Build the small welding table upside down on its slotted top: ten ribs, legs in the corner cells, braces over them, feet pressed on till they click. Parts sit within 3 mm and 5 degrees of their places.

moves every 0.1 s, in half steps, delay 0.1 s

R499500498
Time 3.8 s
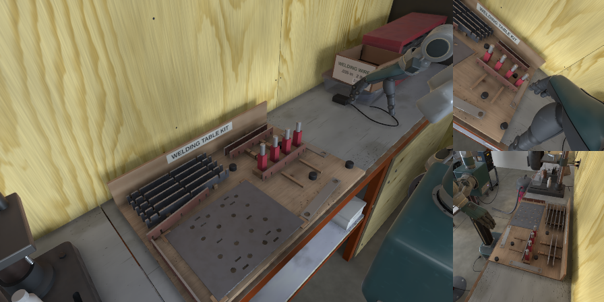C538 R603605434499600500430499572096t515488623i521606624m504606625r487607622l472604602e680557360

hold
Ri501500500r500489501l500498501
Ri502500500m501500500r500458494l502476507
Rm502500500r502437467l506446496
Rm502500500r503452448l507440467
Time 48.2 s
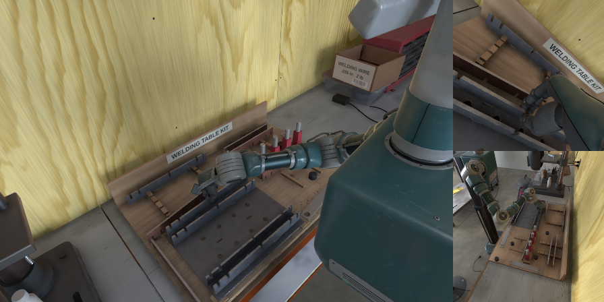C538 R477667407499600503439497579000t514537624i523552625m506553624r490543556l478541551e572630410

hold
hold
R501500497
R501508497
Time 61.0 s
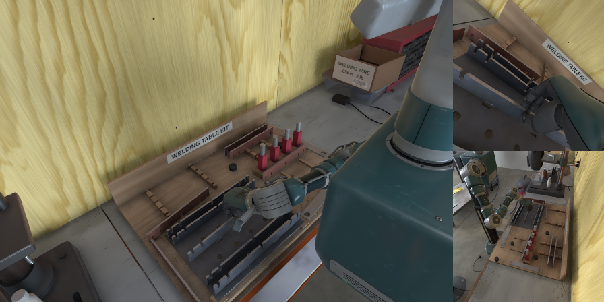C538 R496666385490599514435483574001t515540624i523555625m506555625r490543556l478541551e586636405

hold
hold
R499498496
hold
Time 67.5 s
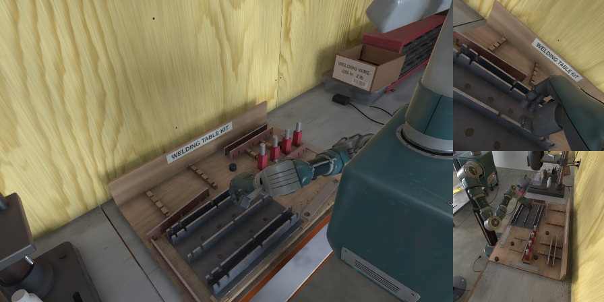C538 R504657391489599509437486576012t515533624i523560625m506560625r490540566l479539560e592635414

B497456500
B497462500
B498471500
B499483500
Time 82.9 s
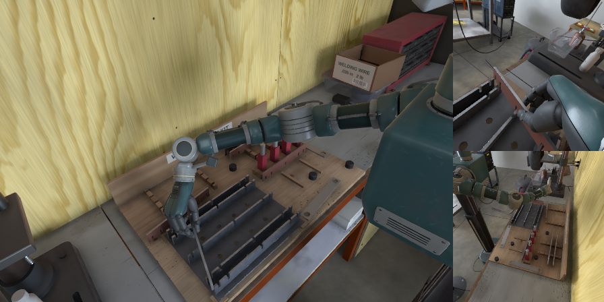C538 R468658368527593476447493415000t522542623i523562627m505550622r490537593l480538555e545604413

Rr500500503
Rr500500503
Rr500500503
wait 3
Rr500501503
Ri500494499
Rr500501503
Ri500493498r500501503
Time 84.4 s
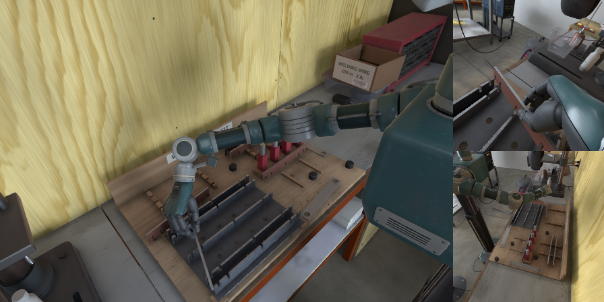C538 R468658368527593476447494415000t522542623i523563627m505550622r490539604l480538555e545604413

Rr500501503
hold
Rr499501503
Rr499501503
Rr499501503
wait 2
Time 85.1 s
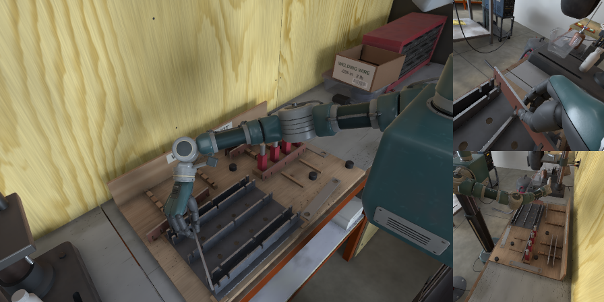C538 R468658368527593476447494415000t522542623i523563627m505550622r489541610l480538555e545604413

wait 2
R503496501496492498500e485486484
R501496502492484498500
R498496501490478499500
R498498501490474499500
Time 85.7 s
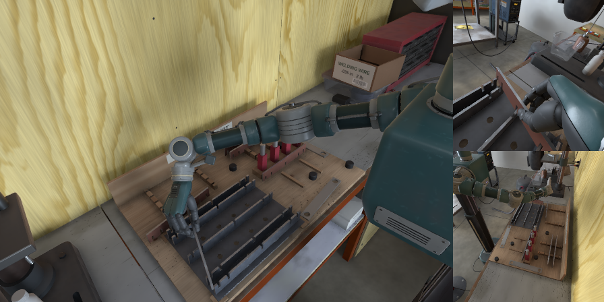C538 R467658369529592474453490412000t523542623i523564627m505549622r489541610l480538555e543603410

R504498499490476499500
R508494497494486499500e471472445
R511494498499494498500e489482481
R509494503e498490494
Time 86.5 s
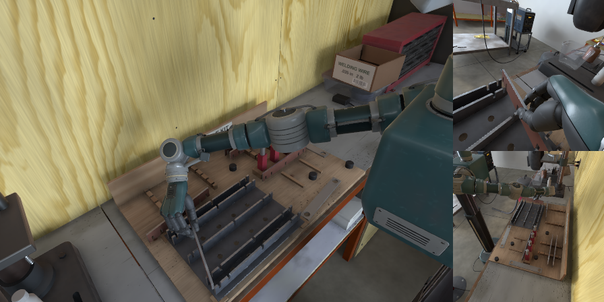C538 R467658369533591473464486408000t524544623i522566628m505548622r489541610l480538555e535598396

R507496500501500502500
R507498500504502507500
R510500501506506513500
R512500499507510517500
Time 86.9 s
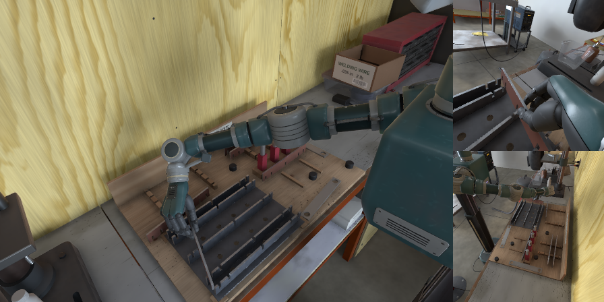C538 R467658369530592475464486408000t524544623i522566628m505549622r489541610l480538555e537598401

R512500499509512521500
R509500499510512522500e545496564
R509502499513512523500
R508504497513512523500
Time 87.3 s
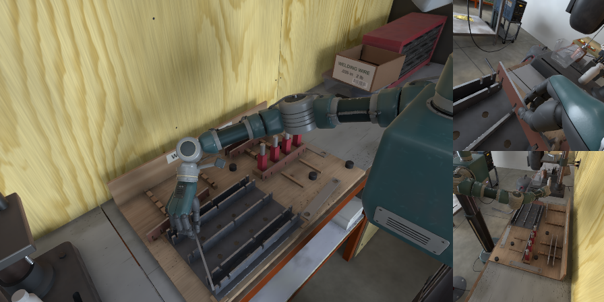C538 R468659369513597479457486411000t523544622i522566628m505549622r489541610l480538555e546600418

R508504497511512524500
R506502498510514522500
R506502498509516521500
R505502497508520516500i500493499m500493496
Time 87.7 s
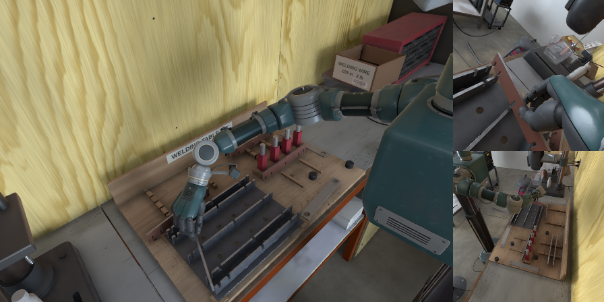C538 R468660369493599487450485415000t523546622i523566628m505551624r489541610l480538555e555598429

R503500498507524510500t494514493i500494499m500492495e510470522
R501498497504528507500r500500501
R501500497503528505500i500495499
R502500496503528505500t495513494
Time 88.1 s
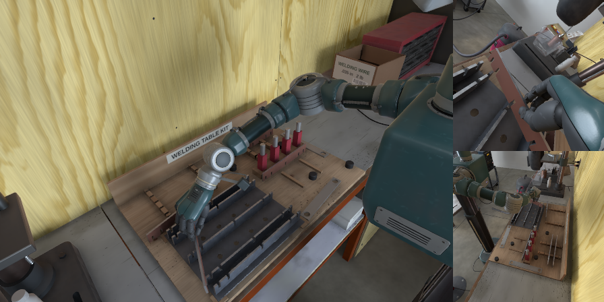C538 R468661369485599493435485425000t523546621i523566628m504551623r488542611l480538555e556590432

R503500498502528503500
R504500495501528502500e498488501
R502502496500530500500
R501502497500530500500
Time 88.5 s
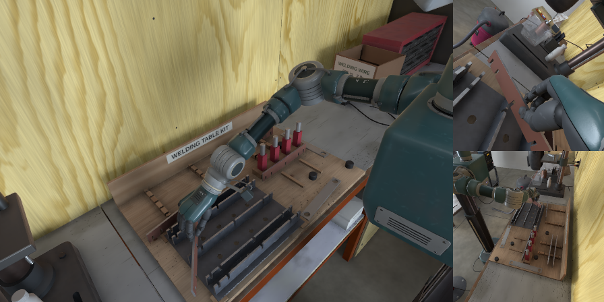C538 R469661369482598497423484438000t523546621i523566628m504551623r488542612l480538555e555585433

R499500498501528502500
R499500498501528502500
R499500498501526502500
R501500497500520500500
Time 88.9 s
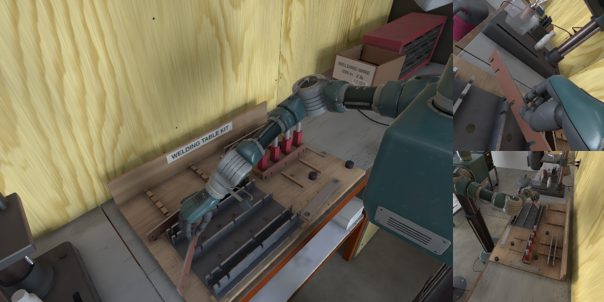C538 R469661369482598501411484457000t523546621i523566628m504552624r488542612l480538555e559597433

R501500497500514500500
hold
hold
R502494499499498506500
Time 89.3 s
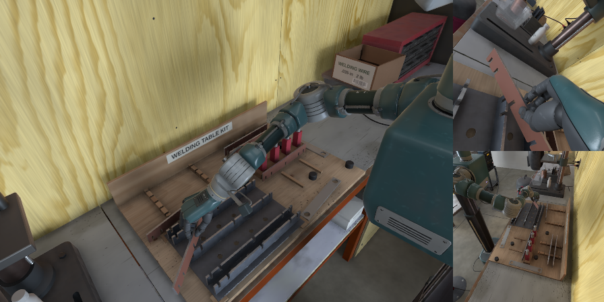C538 R469661369482598501409484462000t523546621i523566628m504552624r488543612l480538555e559599432

R503490501497498509500
R506486501493496512500
R506480501490496514500
R507482503492496513500
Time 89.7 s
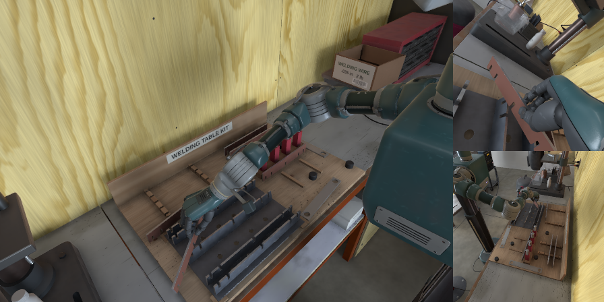C538 R469659370475597498411477461000t522546622i523566628m504551623r488542612l480538555e562601434

R506486501495498511500
Rr501499498
hold
R499498496498500501500r501498497
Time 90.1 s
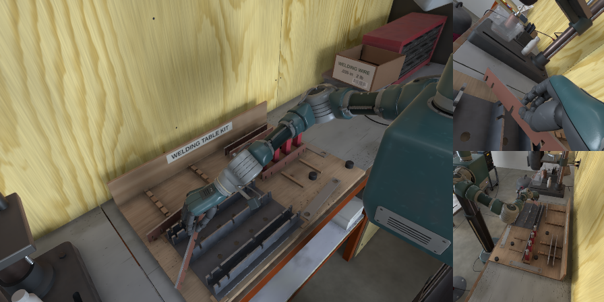C538 R470657370470595494413470461000t522546622i523566628m504551623r489542611l480538555e567603436

hold
Rr500497497
R502496499
hold
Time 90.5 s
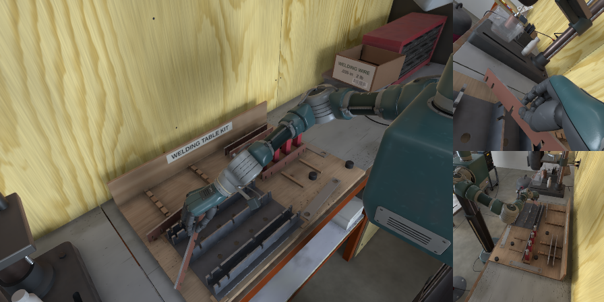C538 R469657370470595494413470461000t523545622i523566628m504550623r490542610l480538555e567604436

R502498499
R500502500503496501500
R501506502504494499500
R501508504506492498500
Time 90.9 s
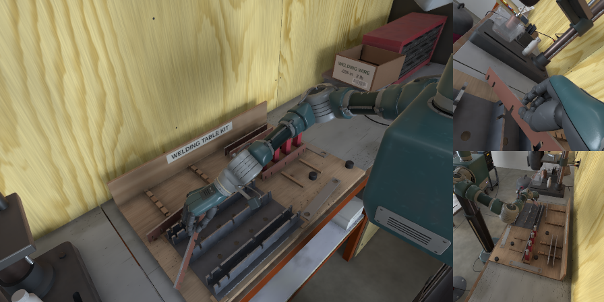C538 R470658370470595494414470459000t523546622i523566628m504550623r490542609l480538555e567603436

R502510506508490497500
R501510504508490497500
R501510504506492498500
R501508502505494497500
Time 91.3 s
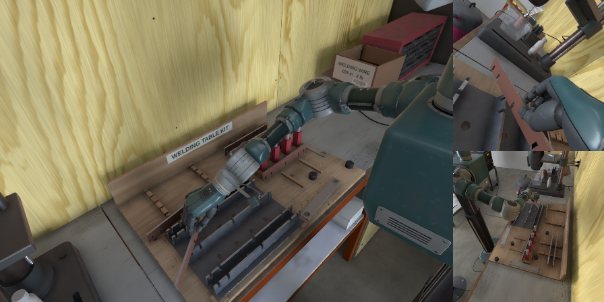C538 R470660372472596497417474451000t523546621i523567628m504550623r490541609l480538555e564598437

R501506502503496498500
R501502497
hold
hold
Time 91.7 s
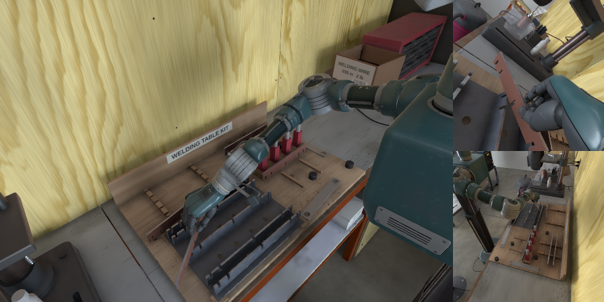C538 R470661373472596497417475450000t523547621i523567628m504550623r490541608l480538555e563596437

R502502499499500498500
R503502501496500498500
R505504504494500494500r500502503
R508504504493500493500
R509502506492500496500r500503503
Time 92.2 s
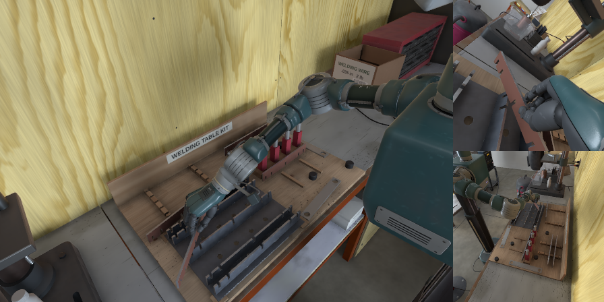C538 R470661373474596494417475450000t523547621i523568628m504551623r490541609l480538555e564595438

R510502508492500496500i500494499r500501501
R510502508495500496500r500500499
R506502506498500497500r500499499
R503500501498500497500
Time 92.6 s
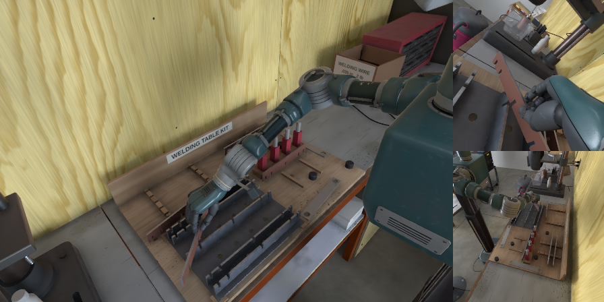C538 R472662375478597488416475452000t523547621i523568628m504551623r490542611l480538555e564591439

R500502500
R499502498
hold
hold
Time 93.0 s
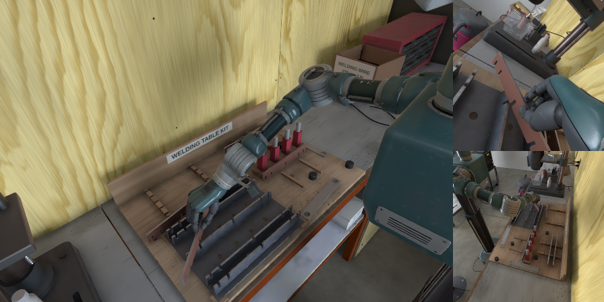C538 R472662376479597487416475452000t523547621i523568628m504551623r490542611l480538555e564590439

Rt497506498i500497500m500496498
R498502497t501500500i500499500m500499500
Rt500499500i500501500m500501500
Rt499498500i500502500m500502500
Rt498498500m500502500
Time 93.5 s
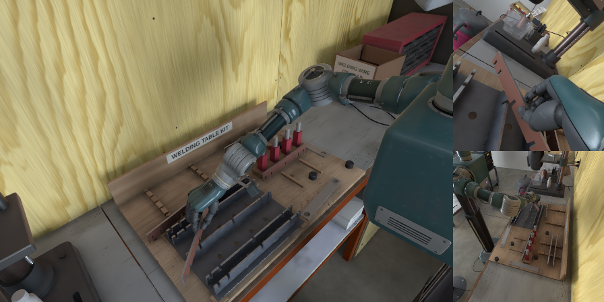C538 R472662376479597488416476452000t525546621i523569629m504552623r490542611l480538555e563590439

Rt498497500i499502499m500503500r500498497
Rt495486502i500503498m500511501r500493475l500500502
Rt492480503i500500498m501512502r500498462l500501503
Rt492483502i501497498m502509501r500501466l499501504
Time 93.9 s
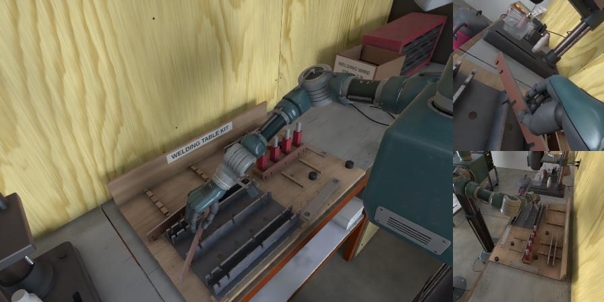C538 R472662376479597488416476452019t519533623i523572627m504563625r489536584l480538557e563590439

Rt496494501i501496499m502504501r501502485
Ri501496499r501501495
Rr500501497
R501500497
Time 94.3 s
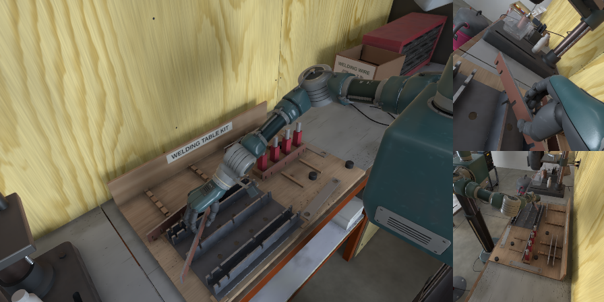C538 R472662375479597488416476452026t515526624i524568626m506566625r490539568l478539559e563590439

R499500498
R496500498r500501499
R495500496500504500500
R498500494500510500500
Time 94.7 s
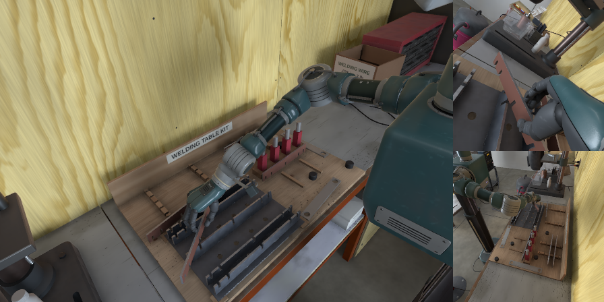C538 R471662376479597488416476452025t515527624i524567625m506567625r490540566l478539559e563590439

R503500493502518499500
R503500493502526499500
R503502493502532499500
R502500492502536499500
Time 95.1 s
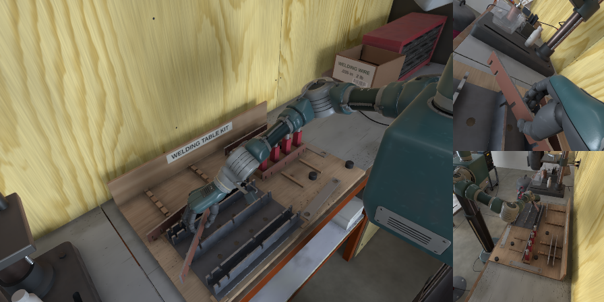C538 R472662375478597492408477468025t515527624i524567625m506567625r490540566l478539559e568603437

R500500493502538499500
R499500491500538500500e498542475
R501500490500538500500e494536473
R499500491502536499500
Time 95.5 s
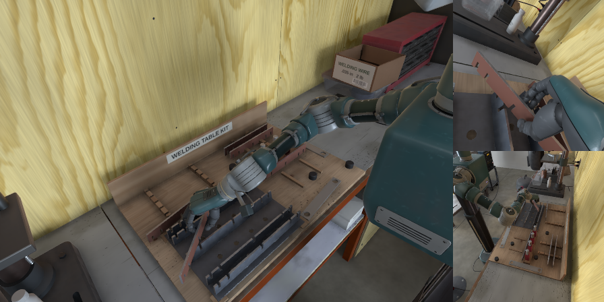C538 R472662374477597497403477492025t515527624i524567625m506567625r490540566l478539559e568611433

R499500491502536499500
R498498494502532499500
R500500493501526497500
R499500496502516499500
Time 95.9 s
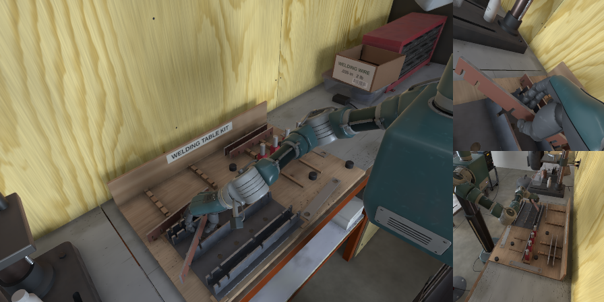C538 R471662373478598503404478516025t515527624i524567625m506567625r490540566l478539559e566618427

R499500496502508499500
hold
hold
hold
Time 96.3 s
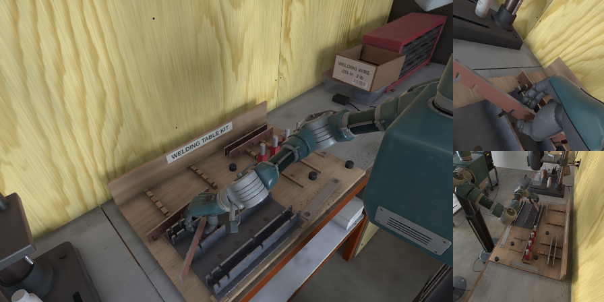C538 R471662373480598505405479522025t515527624i524567625m506567625r490540566l478539559e565619424

hold
hold
R499500496
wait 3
R500500500t500505500i500495500m500495500
R498498501500502500500
R498498501501504502500t500505500i500495500m500495500
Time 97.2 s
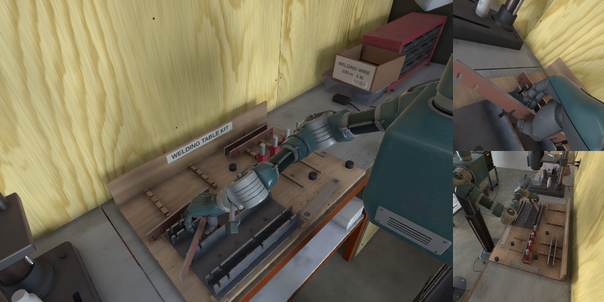C538 R471662373480598505405479522023t515528624i524565625m506565626r490540566l478539559e565620424

R500498500t500505500i500494500m500495500
R502500499500502500500t500504500i500495500m500495500
Rt500504500i499494500m500494500
Rt500505500i499494500m500494500
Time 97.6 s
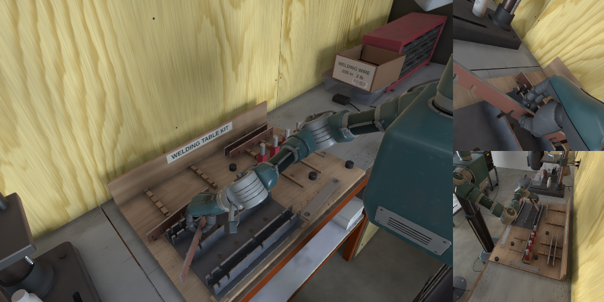C538 R471662373479598505405478524008t515535624i524557626m506557626r490540566l478539559e564620424

Rt500505500i500494500m500494500
Rt500504499i500497499m500497499
R501500497t501514494i498493496m500494495r500500498l501500498
Rt502524489i497489494m499490493r500500497
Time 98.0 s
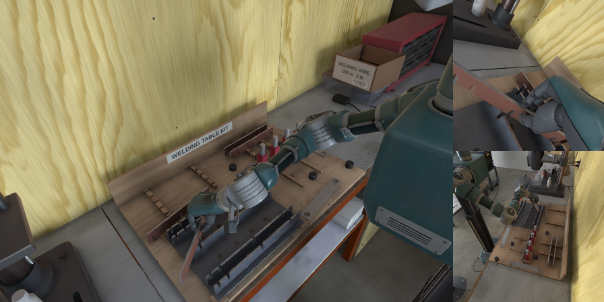C538 R471662373479598505405478524003t515536625i524554626m506554627r490540566l478539559e564620424

Rt503526488i497488494m499488493r500500497l501500497
Rr500500497
Ri497488495r500500497l501500498
Rr500500497l500500498
Rr500500497l500500498
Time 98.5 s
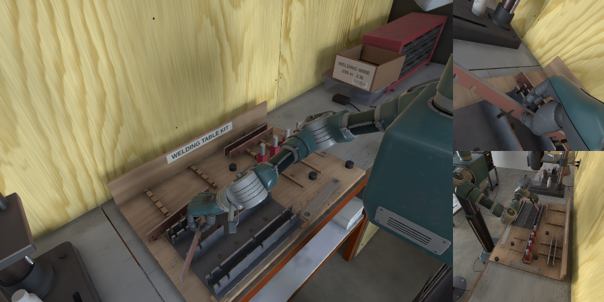C538 R471662373479598505405479524000t515538624i524554625m507554625r490540561l479539555e564620423

R501496497
Ri497487495r500501497l500501498
hold
hold
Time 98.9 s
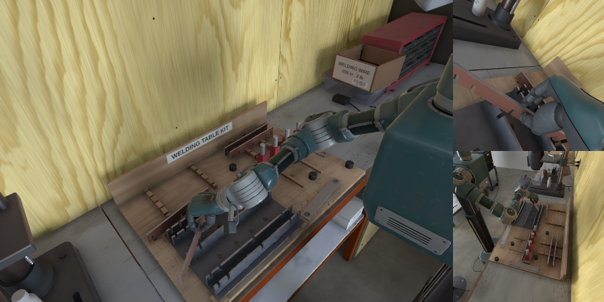C538 R471662373479598505405479524000t516538624i524553625m507554625r490540558l479540552e564620423

R501496494504500499500r500501499l500501499
R502494492509500499500
R503494491
R504496492r499501499l500501499
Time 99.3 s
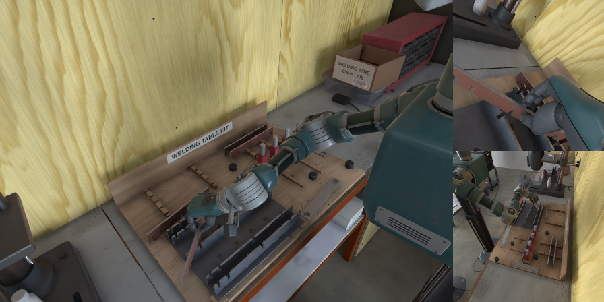C538 R471662372480597509405478523000t516538624i524553625m507554625r490541557l478541552e563619422

R506498491
R506496491
hold
hold
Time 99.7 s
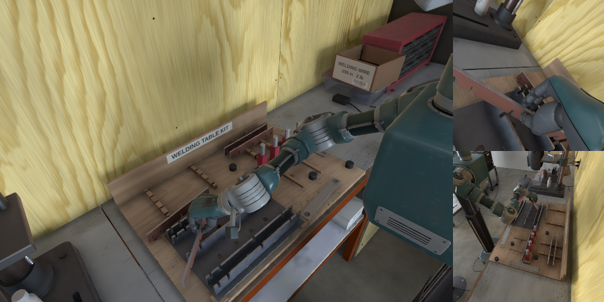C538 R472661371480597509405478523000t516538624i524553626m507554625r490542556l478542551e563620422

hold
hold
Rt504525489r500499504l501498502
Rr500499505
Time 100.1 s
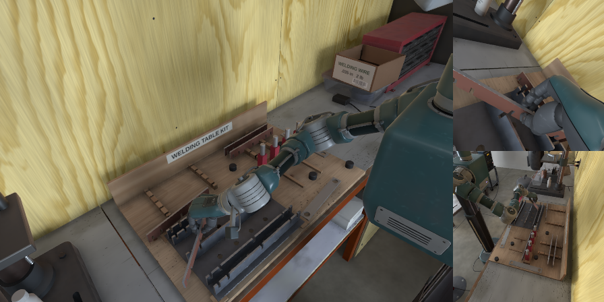C538 R472661371480597509405478523000t516538624i524553625m507554625r490542556l478542551e563620422

Rr500499505l501498502
Rr500500505l502498501
Rr500500505l502498501
Rr500500506
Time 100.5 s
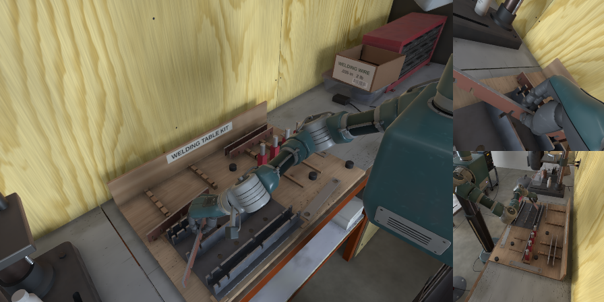C538 R472661371480597509405478523000t516538624i524553626m507554625r490541564l480538554e563620422

Rr500501506
Rr500501506
hold
hold
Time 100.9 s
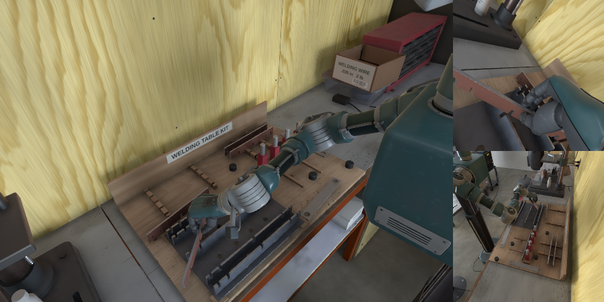C538 R472661371480597509405478523000t516538624i524553626m507554625r490541570l480538554e563620422

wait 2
R502498499e498494504
Re498494504
R502498499
hold
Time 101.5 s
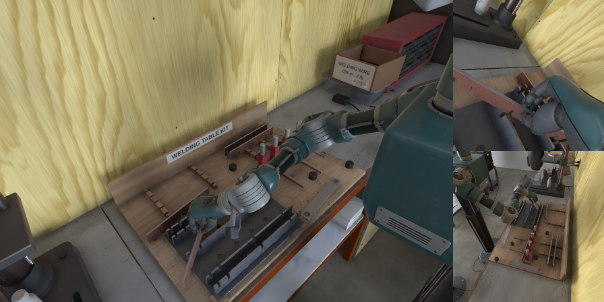C538 R472661371480597509405478523000t516538624i524553626m507554625r490541571l480538554e563619423

hold
Rr500498502l499500500
Rr500499503
Rr500499503
Rr500499504
hold
Rr500499503
Rr500499503
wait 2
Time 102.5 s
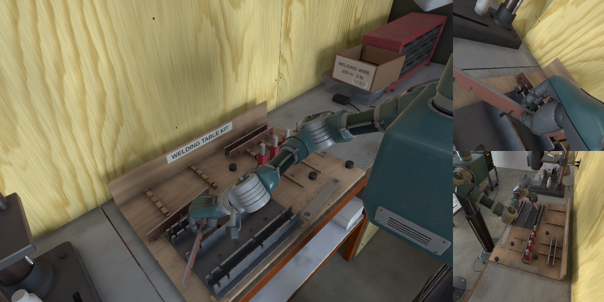C538 R472661372480597509405478523000t516538624i524553626m507554625r490538582l479538554e563619423

Rr500499503
hold
Rr500500503
Rr500500503
Rr500500503
Rr500500503
Rr500500503
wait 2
Rr500499503
hold
Rr500500503
Rr500500503
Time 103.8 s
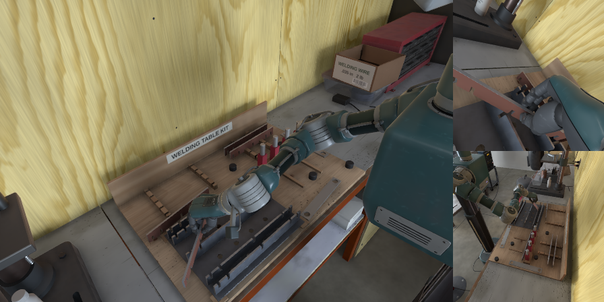C538 R472661372480597509405478523000t516538624i524553626m507554625r490537592l479538554e563619423

Rr500500503
Rr500500503
hold
hold
hold
Rr500501503
hold
Rr500501503
Rr500500503
Rr500500503
Rr500501503
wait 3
Rr500501503
hold
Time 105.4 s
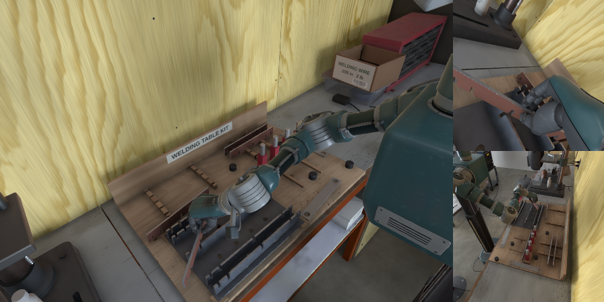C538 R472661372480597509405478523000t516538624i524553626m507554625r490539602l479538554e563619423

Rr500501503
Rr499501503
hold
Rr499501503
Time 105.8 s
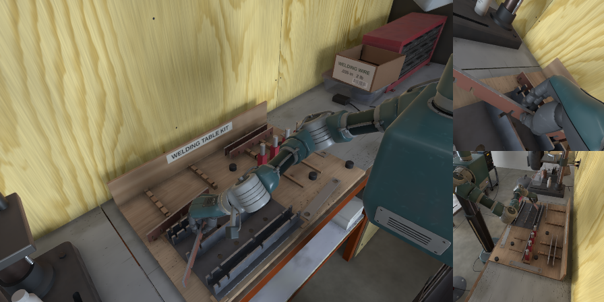C538 R472661372480597509405478523000t516538624i524553626m507554625r490540606l479538554e563619423

hold
hold
hold
R502480499494500502500
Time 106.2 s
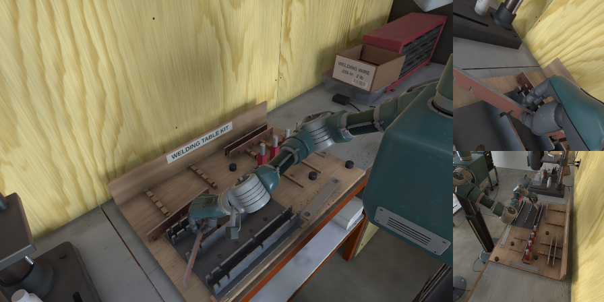C538 R472662372480597509405478523000t516538624i524553626m507554625r490539607l479538554e563619423

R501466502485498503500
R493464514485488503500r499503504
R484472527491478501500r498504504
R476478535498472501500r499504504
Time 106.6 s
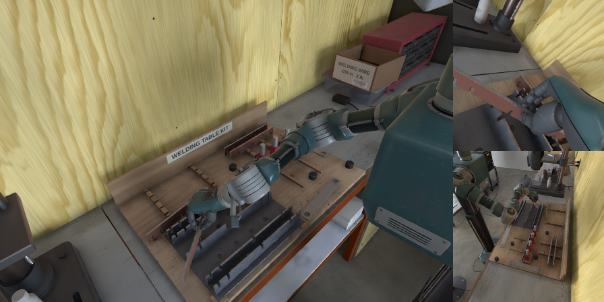C538 R471657372479598501405479521000t516538624i524553626m507554625r490540608l479538554e565618426

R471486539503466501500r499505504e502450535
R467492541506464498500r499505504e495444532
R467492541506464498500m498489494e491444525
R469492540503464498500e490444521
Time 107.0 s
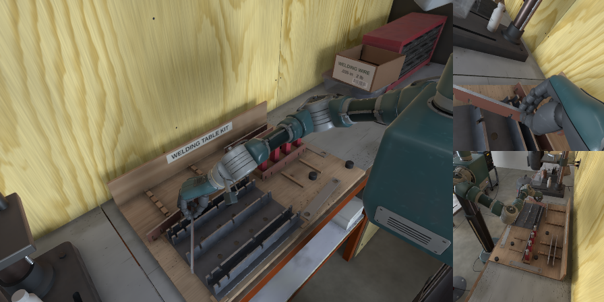C538 R465654381479598498402479498000t516538624i524553625m507554626r489542611l479538554e565608433

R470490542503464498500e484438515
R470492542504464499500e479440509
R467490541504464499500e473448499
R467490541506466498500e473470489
